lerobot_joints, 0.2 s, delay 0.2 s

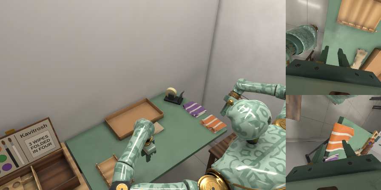R joints 108 76 -108 93 155 -82 -7, 488 -348 43, -2 65 -76, -56 63 55, 56. L joints 122 64 -96 120 139 -115 6, 453 282 141, 1 -1 -100, 100 1 1, 31. Torso joints 199. Base. Camera -110 647 1087, 65 -42 -64, -57 -82 -4
{"right_j1.pos": 108.3, "right_j2.pos": 75.7, "right_j3.pos": -107.7, "right_j4.pos": 92.9, "right_j5.pos": 155.5, "right_j6.pos": -81.7, "right_j7.pos": -7.0, "right_grip.pos": 51, "left_j1.pos": 121.9, "left_j2.pos": 63.7, "left_j3.pos": -95.6, "left_j4.pos": 120.4, "left_j5.pos": 139.4, "left_j6.pos": -114.9, "left_j7.pos": 5.7, "left_grip.pos": 28, "t1.pos": 199.3, "forward.pos": 0.0, "left.pos": 0.0, "turn_left.pos": 0.0}

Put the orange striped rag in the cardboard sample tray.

{"right_j1.pos": 94.3, "right_j2.pos": 74.5, "right_j3.pos": -97.0, "right_j4.pos": 85.8, "right_j5.pos": 164.3, "right_j6.pos": -85.4, "right_j7.pos": -1.5, "right_grip.pos": 51, "left_j1.pos": 121.9, "left_j2.pos": 63.6, "left_j3.pos": -95.6, "left_j4.pos": 120.3, "left_j5.pos": 139.3, "left_j6.pos": -114.9, "left_j7.pos": 5.7, "left_grip.pos": 28, "t1.pos": 199.3, "forward.pos": -0.1, "left.pos": -0.1, "turn_left.pos": 0.0}
